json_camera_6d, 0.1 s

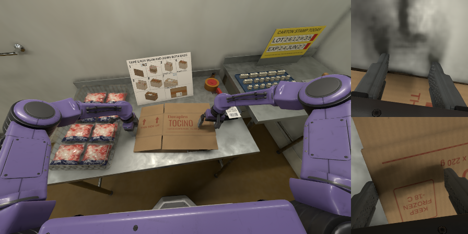R 190 50 790, -18 58 79, -98 -10 -15, 94. L -255 82 831, 3 59 81, 0 -81 59, 57. Base. Head -4 54. Camera 733, 0 -59 -81
{"right": {"position": [0.190, 0.050, 0.790], "rotation": [0.003, 0.808, -0.590, -0.984, -0.103, -0.147], "gripper": 0.094}, "left": {"position": [-0.255, 0.082, 0.831], "rotation": [-1.000, 0.020, 0.024, -0.002, -0.810, 0.586], "gripper": 0.057}, "base": [0.000, 0.000, 0.000], "head": [-0.069, 0.944]}

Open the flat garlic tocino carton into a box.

{"right": {"position": [0.181, 0.040, 0.777], "rotation": [0.005, 0.808, -0.589, -0.979, -0.118, -0.169], "gripper": 0.094}, "left": {"position": [-0.247, 0.082, 0.831], "rotation": [-0.999, 0.033, 0.040, -0.003, -0.811, 0.585], "gripper": 0.057}, "base": [0.000, 0.000, 0.000], "head": [-0.068, 0.944]}
